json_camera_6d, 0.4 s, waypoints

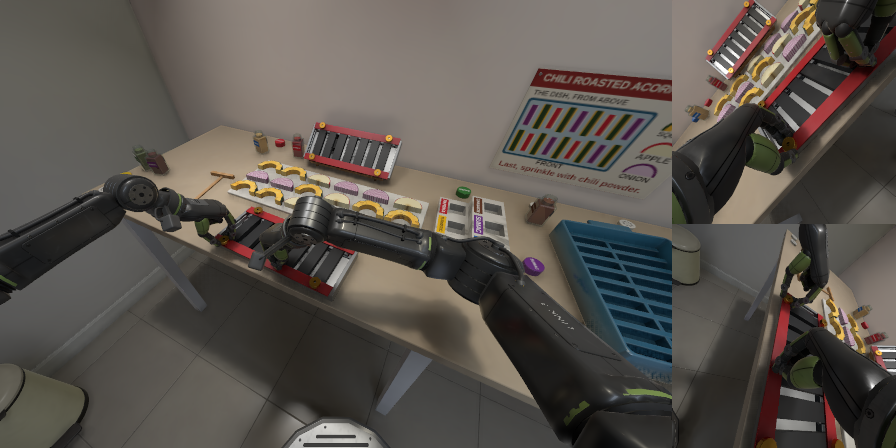R -131 94 578, 0 72 70, -76 -45 46, 0, tips 16 51 121, 24 44 122, 5 47 123, -10 43 56, -22 42 51. L -296 36 633, 0 72 70, -68 51 -53, 16, tips 20 -31 124, 25 -65 127, 6 -60 125, -10 -43 56, -22 -42 51. Base. Head 0 44. Camera 510, 0 -72 -70
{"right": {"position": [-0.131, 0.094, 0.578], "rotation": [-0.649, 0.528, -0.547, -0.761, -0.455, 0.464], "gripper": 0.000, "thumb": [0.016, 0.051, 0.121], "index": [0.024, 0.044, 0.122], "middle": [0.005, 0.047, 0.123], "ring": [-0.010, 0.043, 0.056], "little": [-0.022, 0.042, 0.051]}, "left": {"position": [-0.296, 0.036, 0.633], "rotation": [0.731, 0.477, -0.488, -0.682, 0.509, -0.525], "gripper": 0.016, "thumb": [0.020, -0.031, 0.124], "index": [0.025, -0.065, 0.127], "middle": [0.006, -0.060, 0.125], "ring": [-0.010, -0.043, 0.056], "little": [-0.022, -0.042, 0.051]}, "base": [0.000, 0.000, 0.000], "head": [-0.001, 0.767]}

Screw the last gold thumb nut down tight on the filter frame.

{"right": {"position": [-0.129, 0.105, 0.586], "rotation": [-0.649, 0.530, -0.546, -0.760, -0.443, 0.475], "gripper": 0.000, "thumb": [0.019, 0.074, 0.107], "index": [0.020, 0.037, 0.118], "middle": [0.004, 0.035, 0.116], "ring": [-0.010, 0.043, 0.057], "little": [-0.022, 0.041, 0.052]}, "left": {"position": [-0.295, 0.035, 0.631], "rotation": [0.726, 0.480, -0.493, -0.688, 0.501, -0.525], "gripper": 0.036, "thumb": [0.019, -0.018, 0.124], "index": [0.026, -0.076, 0.126], "middle": [0.007, -0.072, 0.125], "ring": [-0.010, -0.041, 0.058], "little": [-0.022, -0.041, 0.053]}, "base": [0.000, 0.000, -0.001], "head": [0.000, 0.767]}
